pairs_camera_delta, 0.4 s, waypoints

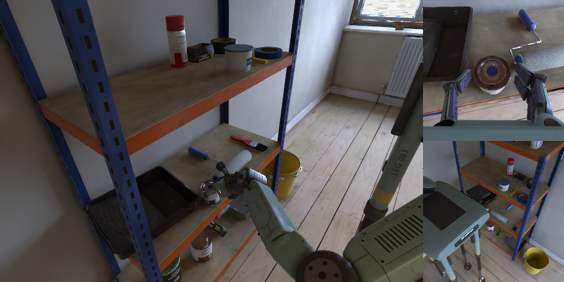R 5 180 953, -47 24 85, 77 -37 52, 86. Camera 739, -4 -84 -54

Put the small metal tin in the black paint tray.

position x=-12 y=+14 z=+27 rotation rx=+0.0 ry=+0.0 rz=+0.0
